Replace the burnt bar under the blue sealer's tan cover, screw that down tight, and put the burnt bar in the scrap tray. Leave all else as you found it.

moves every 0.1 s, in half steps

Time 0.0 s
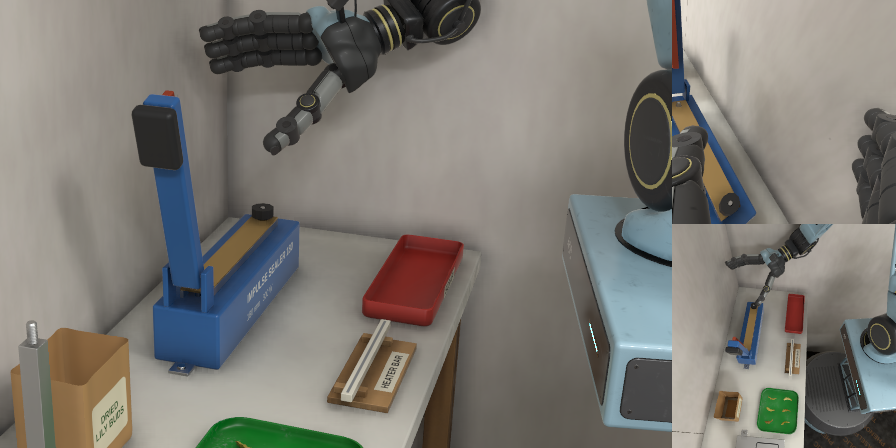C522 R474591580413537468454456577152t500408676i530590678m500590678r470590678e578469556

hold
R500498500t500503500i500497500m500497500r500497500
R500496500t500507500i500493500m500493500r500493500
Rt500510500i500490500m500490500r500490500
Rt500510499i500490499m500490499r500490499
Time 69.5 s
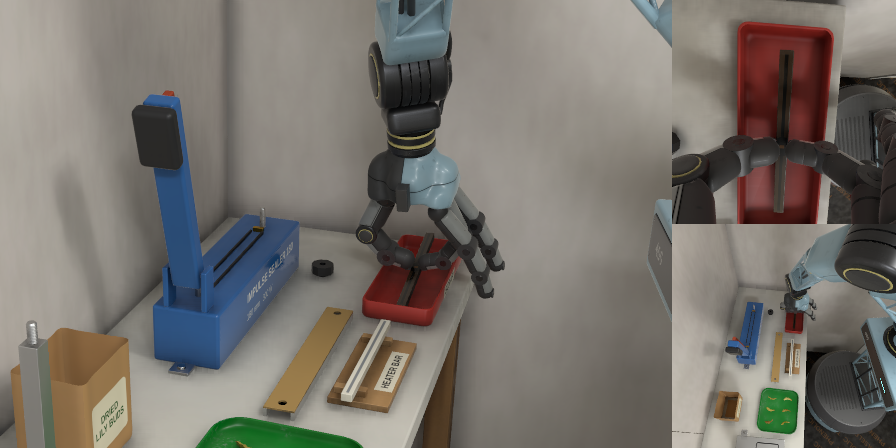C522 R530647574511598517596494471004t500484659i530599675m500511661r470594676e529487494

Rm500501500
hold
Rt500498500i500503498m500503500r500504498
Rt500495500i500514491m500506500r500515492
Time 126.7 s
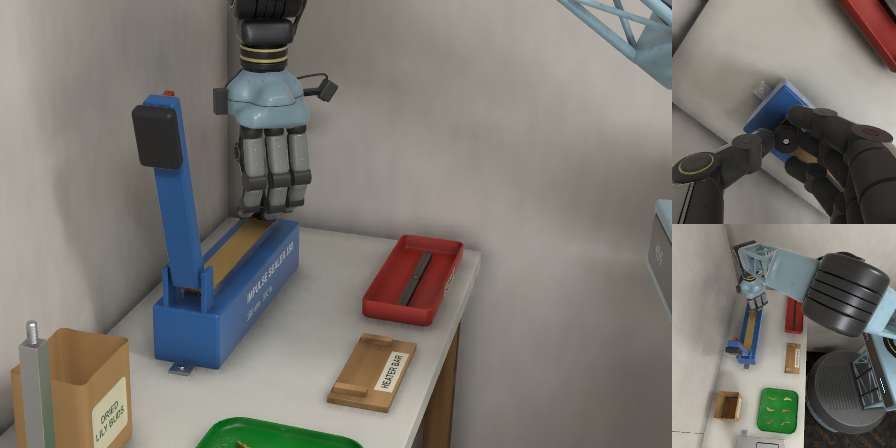C522 R479627580499600500543501410024t500478676i530512676m500525680r470513676e516503485

R501502498499426498500i500501500r500501500
R500502500501408498500t500500499i500502500m500501500r500502500
R499502498500402500500m500501500
R499500496498400499500t500497500i500505500m500504500r500505500
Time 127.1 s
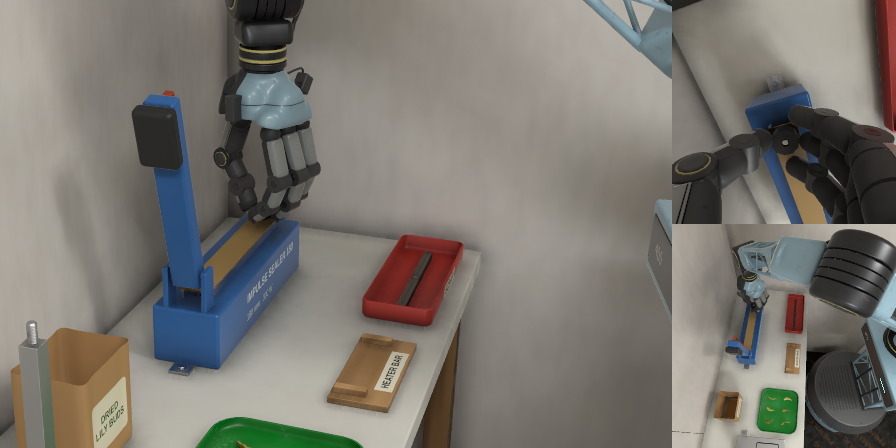C522 R479628580500600500586500449028t500475676i530513676m500527680r470514676e520497491

R501500498498400499500t500493500i500512501m500506499r500511501e526470534
R501500496500402500500t500492500i500513502m500504499r500512502
R501500496499402502500t500493500m500500499r500510502
R502498499499402502500t500498500i500506501m500498499r500506501
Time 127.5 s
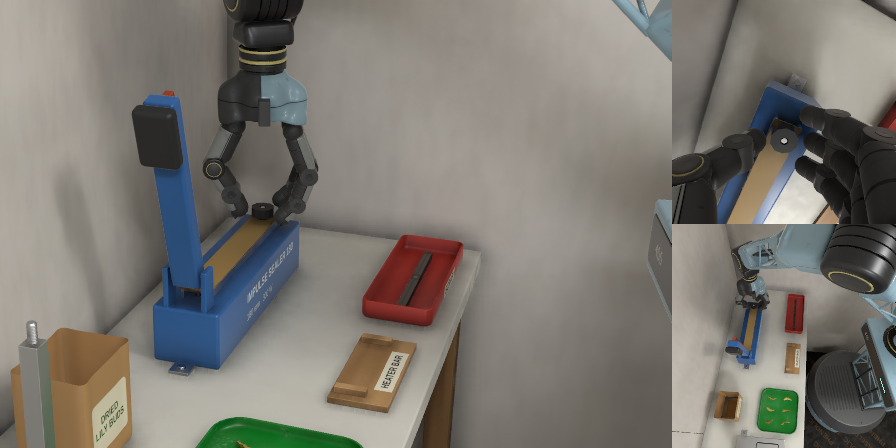C522 R479628579500600500598500519039t500468676i530525677m500531679r470525678e526491499

R502498499500402500500t500501500
R504498495500402500500
R505500497498402499500
R508500500498404499500
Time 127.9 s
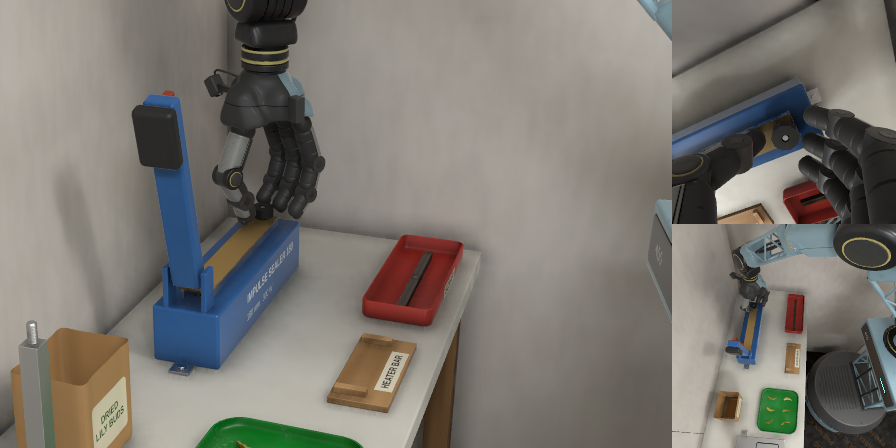C522 R479628579500600500562500578037t500469676i530528678m500529678r470528678e532485507

R508500502500404500500
R506500502500402500500
R505500504498402499500
R504500507498402499500
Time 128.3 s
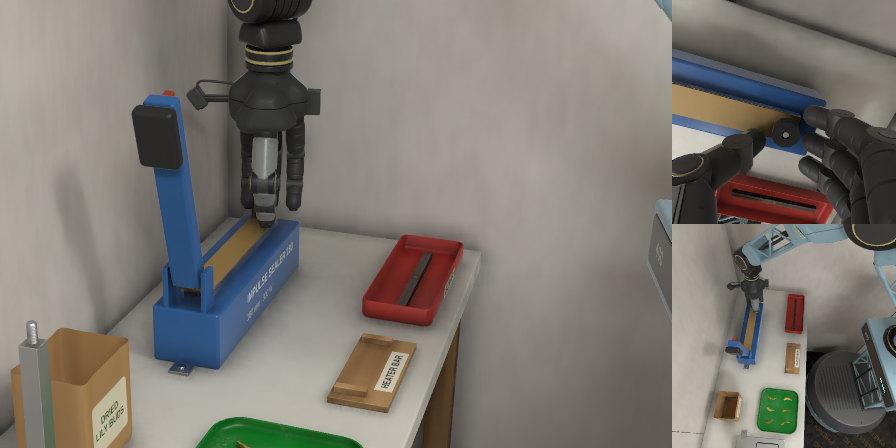C522 R481628580500600500496500600037t500469676i530528678m500529678r470528678e538482515

R504498509500400500500
R502498509499398502500
R500500508498398499500
R497500510498398499500
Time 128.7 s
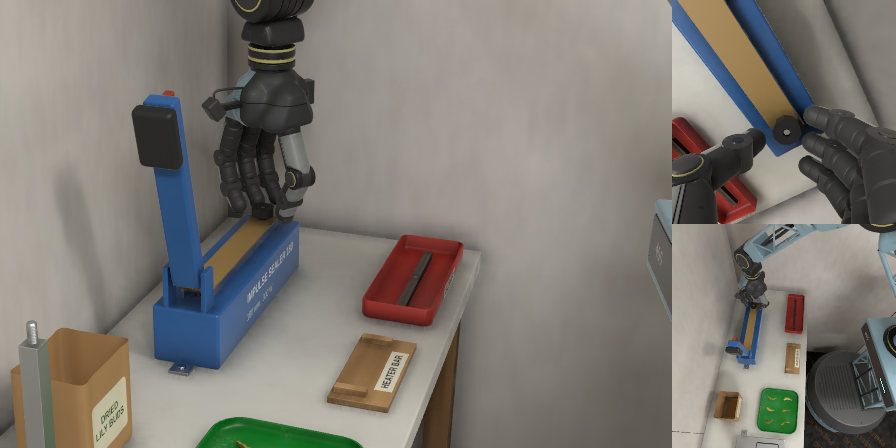C522 R481628581500600500430500571037t500469676i530528678m500529678r470528678e544480524

R494500509500398500500
R492500506499398502500e518500534
R493500504498398499500
R491500502498398499500
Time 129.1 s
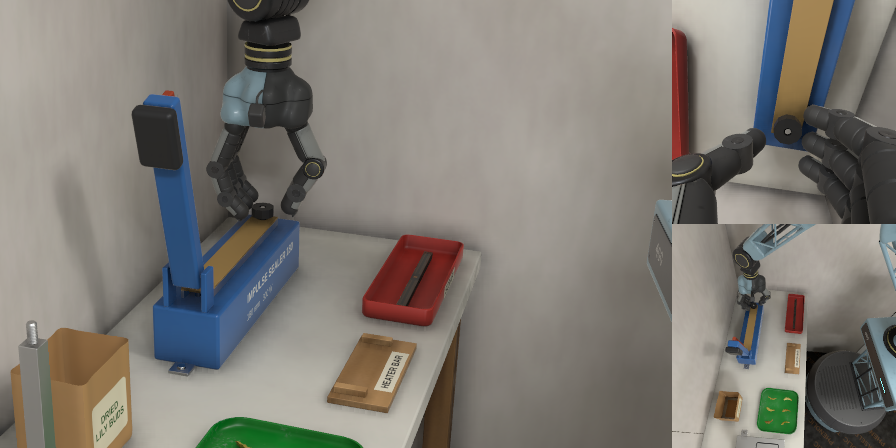C522 R480628583500600500400500505037t500469676i530528678m500529678r470528678e547480532

R489500501500398500500
R490500497499400502500
R491500495499400502500
R493500496500398500500
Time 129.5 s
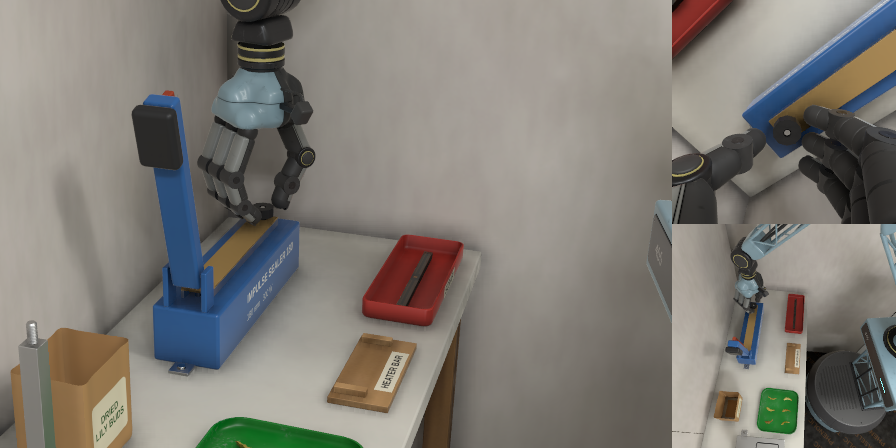C522 R478628583500600500423500437037t500469676i530528678m500529678r470528678e551481539

R493498494500398500500
R494500492498398499500
R496500493498398499500
R498500491500398500500
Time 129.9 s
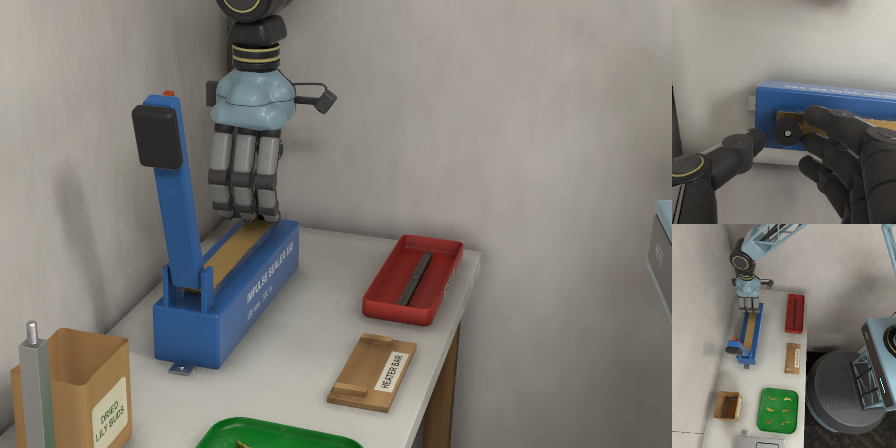C522 R477628581500600500486500401037t500469676i530528678m500529678r470528678e555482547

R499498489499398502500
R501500490499398502500
R504500493498398499500
R505500491498398499500
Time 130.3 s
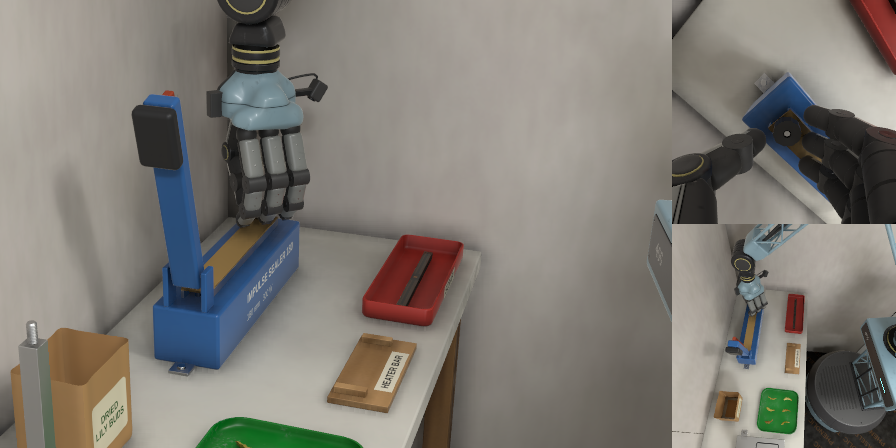C522 R477628579500600500557500418037t500469676i530528678m500529678r470528678e560483554

R506498491499402502500
R505500495499432502500
R501500498500470500500
hold
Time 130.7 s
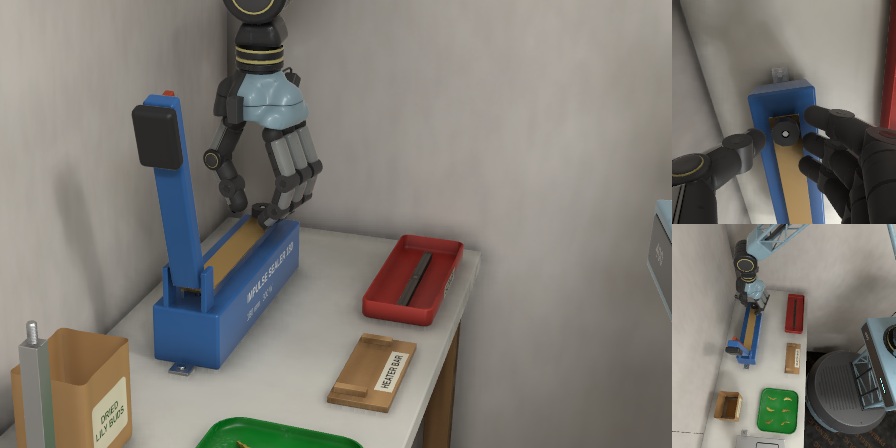C522 R478627578500600500589500455037t500469676i530528678m500529678r470528678e564485560

hold
R500500500500504500500t500501500m500499500r500499500
R498502499t500505500i500496500m500495500r500495500
Rt500508500i500493500m500492500r500492500
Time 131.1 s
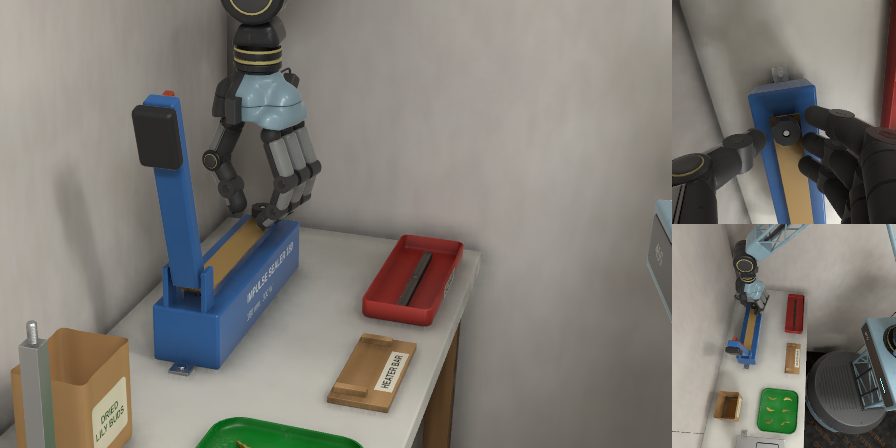C522 R477628578500600500589500454035t500470676i530528678m500528678r470527678e564485560

R499500498500502500500t500510500i500490500m500489500r500490500
Rt500512500i500489500m500489500r500489500
R500500500500502500500t500501499i500501500m500499499r500500499
R499500502500502500500t500504498i500501499m500497498r500500499
